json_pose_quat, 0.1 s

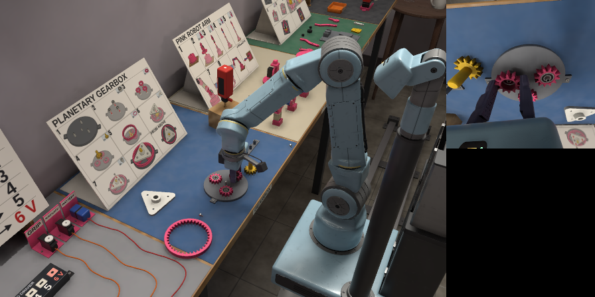R 373 96 34, 0 0 -100, -18 98 0, 39. Base. Camera -79 922 900, 40 -67 -62, -87 -50 -1
{"arm": {"position": [0.373, 0.096, 0.034], "rotation": [0.001, -0.089, 0.996, -0.002], "gripper": 0.039}, "base": [0.000, 0.000, 0.000]}

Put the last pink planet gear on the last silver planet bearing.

{"arm": {"position": [0.373, 0.096, 0.026], "gripper": 0.000}}
